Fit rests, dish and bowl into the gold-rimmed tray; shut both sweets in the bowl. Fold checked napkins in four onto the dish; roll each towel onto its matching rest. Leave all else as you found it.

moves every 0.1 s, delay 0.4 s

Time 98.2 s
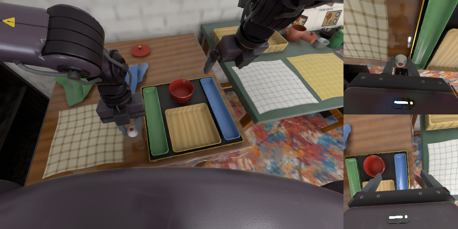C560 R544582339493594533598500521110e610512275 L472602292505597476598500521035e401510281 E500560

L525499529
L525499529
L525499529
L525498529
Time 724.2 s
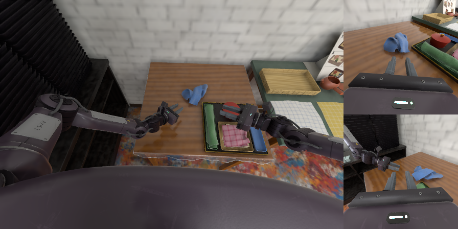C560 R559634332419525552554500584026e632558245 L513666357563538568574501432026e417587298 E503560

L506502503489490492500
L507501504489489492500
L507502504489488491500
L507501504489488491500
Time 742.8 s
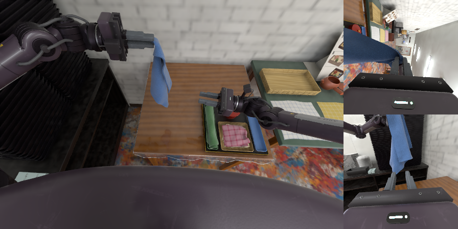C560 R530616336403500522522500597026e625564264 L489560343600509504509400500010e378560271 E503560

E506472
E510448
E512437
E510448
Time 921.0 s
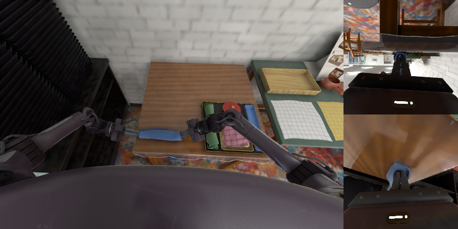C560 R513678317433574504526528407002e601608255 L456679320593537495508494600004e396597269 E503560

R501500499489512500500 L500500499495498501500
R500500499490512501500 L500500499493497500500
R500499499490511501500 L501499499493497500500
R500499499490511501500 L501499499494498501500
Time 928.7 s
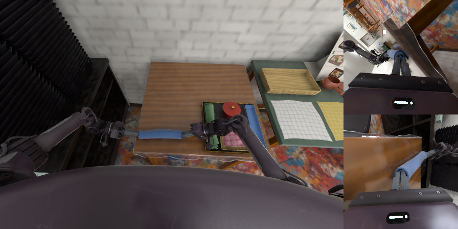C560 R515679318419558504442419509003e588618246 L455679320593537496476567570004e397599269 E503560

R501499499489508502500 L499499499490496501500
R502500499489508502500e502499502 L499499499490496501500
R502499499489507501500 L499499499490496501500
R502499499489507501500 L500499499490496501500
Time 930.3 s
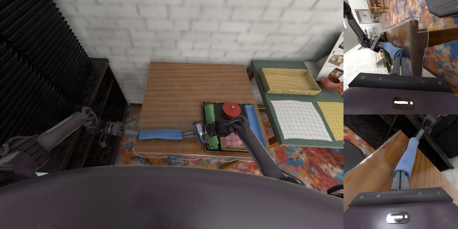C560 R515678317415552504466439572002e587619246 L455679320593537495465591520004e398600269 E503560

hold
hold
hold
hold
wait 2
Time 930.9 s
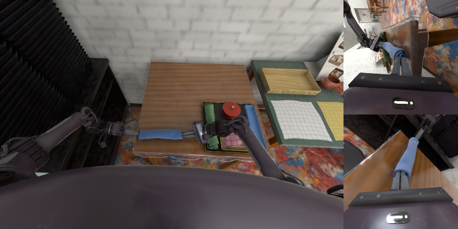C560 R515678317415552504466439572002e587619246 L455679320593537496464591519004e398600269 E503560

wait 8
R500500499 L501499499
R499501499 L502499499
L502499499
L501499499
hold
hold
R501500499500500500510
R501500499500500500507
hold
hold
hold
hold
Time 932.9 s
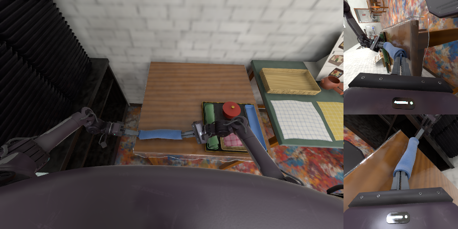C560 R515679317415553504466439572002e587619246 L456679320593537496464591519004e398600268 E503560

hold
hold
hold
hold
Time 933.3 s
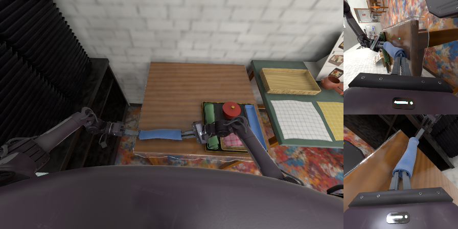C560 R515679317415553504466439572009e587619246 L456679320593538496464591519004e398600268 E503560

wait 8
R502499499
R504499499
R506498499
R507498499
R507497499501499499500
R506495498502498498500
R506494499503498497500
R505494499504498497500e510495500
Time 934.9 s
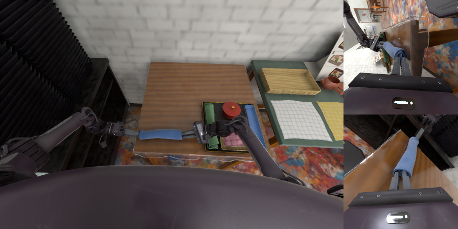C560 R516679317415553504466439572009e587619246 L456679320593538496464591519004e398600268 E503560

R504494499504498497500e512494502
R505494499503498497500e510494502
R504495499502498498500e506496502
R502497499502499499500
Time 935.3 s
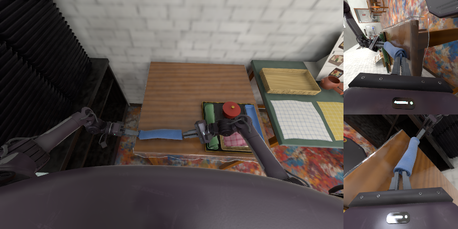C560 R519677317417555504463439570009e589618245 L456679320593538496464591519004e398600268 E503560

R501498499
hold
hold
hold
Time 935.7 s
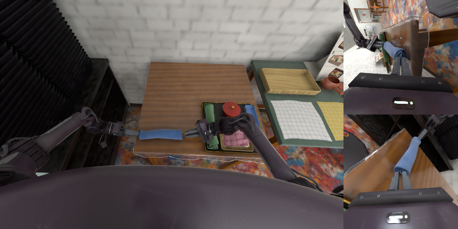C560 R521675317419558504458437566009e594616245 L456679320593538496464591519004e398600269 E503560

R500498499503497498540
R499496499506495496540
R499494500509493494540
R499493500511491493540
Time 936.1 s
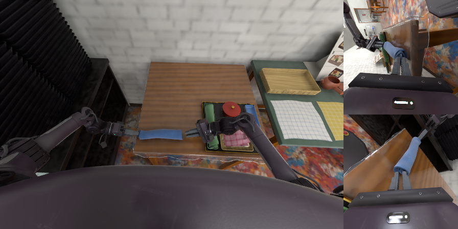C560 R521675317419558505458437565009e594616245 L456679320593538496464591519004e398600269 E503560

R499492500512489492540
R498492500512489492540
R498492500512489492534
R498492499511489493500
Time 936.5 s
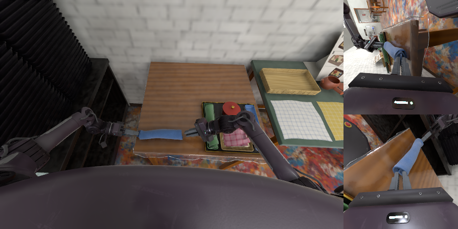C560 R520673317423564504448434554015e595615245 L456679320593538496464591519004e398600268 E503560

R499492500511488493500
R499492500510488492500
R499492500510488492500
R499492500510487492500e505492515
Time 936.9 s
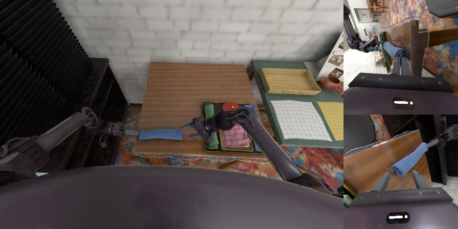C560 R519669318431573504431433529070e598613248 L456679320593538496464591519004e398600269 E503560

R499493500509487492500e508489519
R498493500509487493500e505490518
R498493500508487493500e503490518
R497493500508486493500e503489521
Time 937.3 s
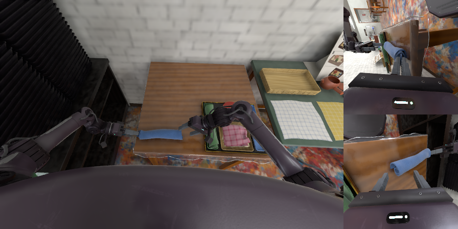C560 R519666318439579504421439508070e599611251 L456679320593538496464591519004e398600268 E503560

R496495500508486493500e502488522
R496497499508486492500e500488521
R495499499507486493500e496491520
R494500499506486493500e494492520
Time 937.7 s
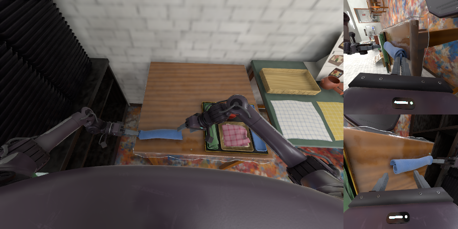C560 R518664318447585503416449484070e601607258 L456679320593538496464591519004e398600268 E503560

R494500500506485493500e493490522
R494499500506485493500e493488523
R494499499506485493500e493487523
R494500499506485493500e492486523
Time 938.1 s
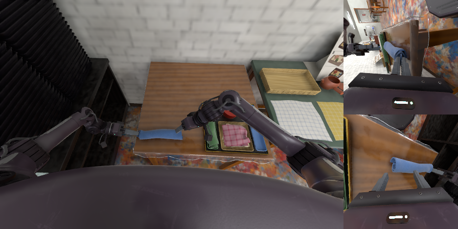C560 R515663318458591502418463457070e601601269 L456679320593538496464591519004e398600268 E503560

R494500500505484494500e489485523
R494500500504484493500e488485523
R494499500504485493500e486485523
R494499499504485493500e485484522
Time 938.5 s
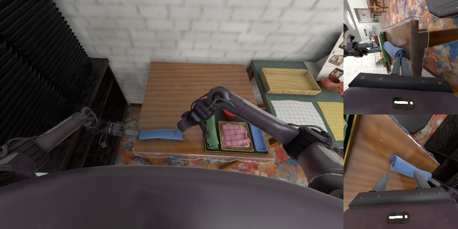C560 R512663318466594502425475438070e599597276 L456679320593537496464591519004e398600268 E503560

R494499499504484494500e484483521
R494500500503484494500e482482521
R494500500502484493500e480482520
R494500500502484493500e478482519
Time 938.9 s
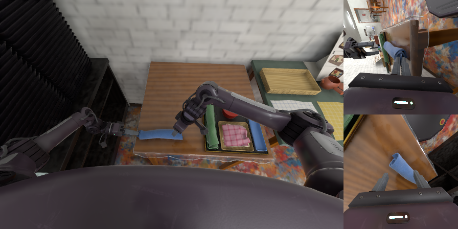C560 R510663319476597502440486421070e594590286 L456679320593537496464591519004e398600268 E503560

R494500499502484493500e478481518
R494499499502484493500e476481517
R494499500501484494500e475481515
R494499500500484494500e475481513
